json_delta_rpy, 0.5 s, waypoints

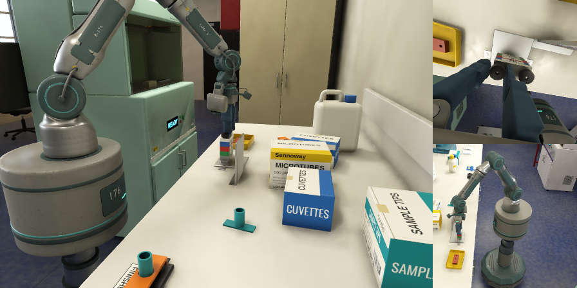R 475 279 119, 0 0 -100, -16 -99 0, 28. Camera 626 -776 399, -17 94 -30, 98 18 -1

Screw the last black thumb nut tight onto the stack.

{"arm": {"position": {"x": -11.6, "y": 10.7, "z": 0.4}, "rotation": {"roll": 0.4, "pitch": 0.1, "yaw": -69.9}, "grip": 0.21}}
